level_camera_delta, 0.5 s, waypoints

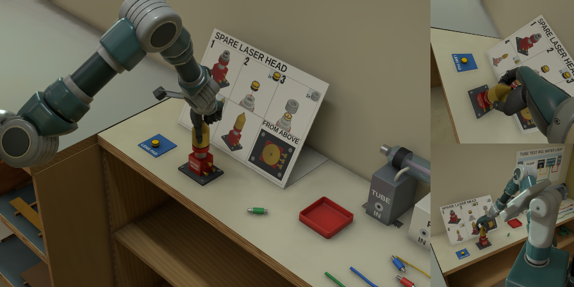R -25 1090 1528, 1 100 1, 12 -1 99, 38, tips 15 20 124, 24 74 125, 6 73 125, -10 40 60, -21 40 54. Base. Camera 1222, 1 59 81, 100 -1 0

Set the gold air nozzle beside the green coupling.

R500500502500437501485t503535488i498481495m500483494r500502497l500502497 B500500500
